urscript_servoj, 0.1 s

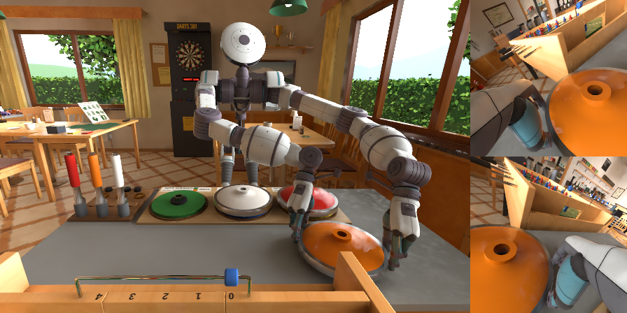R joints 105 -2 -97 64 -138 86 -62, 855 186 42, 9 10 -99, 74 -67 0, 32, tips 5 26 151, 20 102 155, 9 55 79. L joints 100 42 -80 51 97 -44 -14, 964 399 47, -5 -12 -99, -96 30 1, 30, tips 11 -29 152, 20 -102 155, 9 -56 79. Torso joints 406. Base. Camera 1501 -50 505, -96 1 -29, 1 100 1
servoj([1.8307, -0.0304, -1.6931, 1.1218, -2.4094, 1.5071, -1.0825]) # right
rq_move(185) # right
set_thumb([0.005, 0.026, 0.151]) # right
set_index([0.020, 0.102, 0.155]) # right
set_middle([0.009, 0.055, 0.079]) # right
servoj([1.7447, 0.7373, -1.3984, 0.8897, 1.6936, -0.7621, -0.2530]) # left
rq_move(191) # left
set_thumb([0.011, -0.029, 0.152]) # left
set_index([0.020, -0.102, 0.155]) # left
set_middle([0.009, -0.056, 0.079]) # left
set_torso([0.406])
set_base([0.000, 0.000, 0.0000])

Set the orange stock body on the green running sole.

servoj([1.8644, 0.0260, -1.6782, 1.2301, -2.4037, 1.5353, -1.0610]) # right
rq_move(217) # right
set_thumb([0.021, 0.035, 0.151]) # right
set_index([0.023, 0.082, 0.153]) # right
servoj([1.7679, 0.7447, -1.4020, 0.9937, 1.6793, -0.7920, -0.2152]) # left
rq_move(223) # left
set_thumb([0.022, -0.036, 0.152]) # left
set_index([0.023, -0.080, 0.153]) # left
set_middle([0.009, -0.055, 0.080]) # left
set_base([0.000, 0.000, 0.0001])
